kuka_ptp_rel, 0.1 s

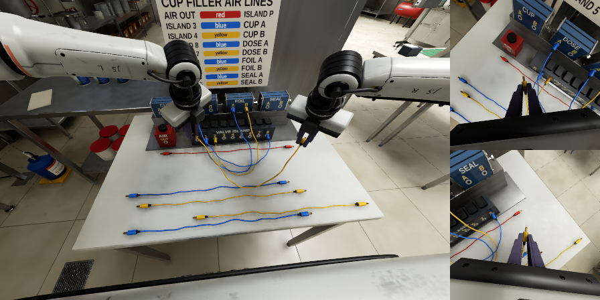R joints 109 55 -109 117 -101 88 -74, 464 -297 1005, 25 -24 -94, -70 -72 0, 12. L joints 111 17 -111 94 -90 76 -60, 528 71 1012, 31 11 -95, 68 -72 14, 12. Torso joints 403. Base. Head -5 50. Camera 147 -7 1368, 64 -6 -77, -9 -100 0

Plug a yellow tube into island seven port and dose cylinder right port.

R: PTP_REL {A1 -0.48, A2 -1.12, A3 0.21, A4 -0.44, A5 -0.34, A6 -1.34, A7 -3.11}
R: GRIP(0.2)
L: PTP_REL {A1 -0.12, A2 -0.52, A3 -0.09, A4 -1.56, A5 0.09, A6 -1.88, A7 -4.45}
L: GRIP(0.3)
